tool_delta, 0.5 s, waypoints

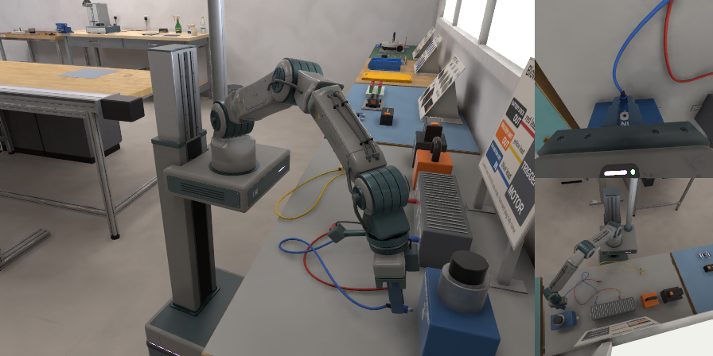R 236 504 538, 23 97 -8, 31 1 95, 13. Base. Camera 566, 0 43 90, 100 0 0

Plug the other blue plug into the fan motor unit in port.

R481498505501500500488 B500500500
